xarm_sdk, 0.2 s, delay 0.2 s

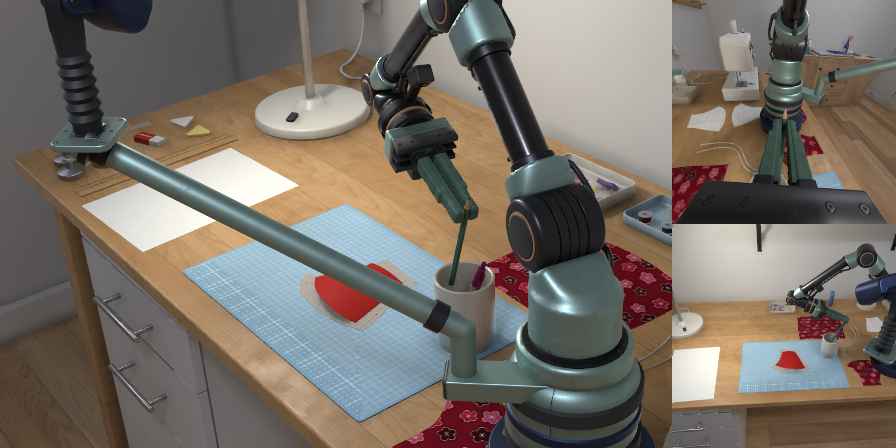R 207 127 937, -81 -50 -32, -52 85 0, 7. Camera -932 16 1578, 85 20 -49, 18 -98 -8
arm.set_servo_cartesian([207.0, 127.2, 936.9, 179.5, -71.4, -147.9])
arm.set_gripper_position(73)

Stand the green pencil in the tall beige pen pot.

arm.set_servo_cartesian([222.0, 135.0, 874.7, 179.5, -71.3, -147.9])
arm.set_gripper_position(0)
